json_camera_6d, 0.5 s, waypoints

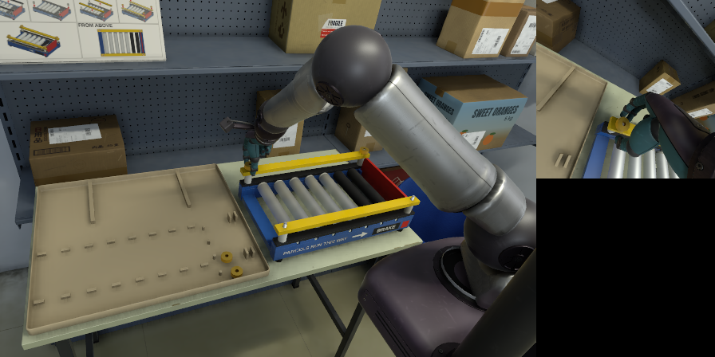R -45 -34 1026, -12 81 57, -20 -58 79, 34, tips 14 22 124, 24 72 125, 6 71 125, -10 39 65, -21 39 59. Base. Camera 710, 13 -80 -59
{"arm": {"position": [-0.045, -0.034, 1.026], "rotation": [-0.973, 0.019, -0.231, -0.199, -0.585, 0.787], "gripper": 0.034, "thumb": [0.014, 0.022, 0.124], "index": [0.024, 0.072, 0.125], "middle": [0.006, 0.071, 0.125], "ring": [-0.010, 0.039, 0.065], "little": [-0.021, 0.039, 0.059]}, "base": [0.000, 0.000, 0.000]}

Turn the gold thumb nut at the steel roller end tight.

{"arm": {"position": [-0.047, -0.039, 1.023], "rotation": [-0.633, 0.393, -0.668, -0.764, -0.460, 0.453], "gripper": 0.034, "thumb": [0.014, 0.022, 0.124], "index": [0.024, 0.072, 0.125], "middle": [0.006, 0.071, 0.125], "ring": [-0.010, 0.040, 0.065], "little": [-0.021, 0.039, 0.059]}, "base": [0.000, 0.000, 0.000]}
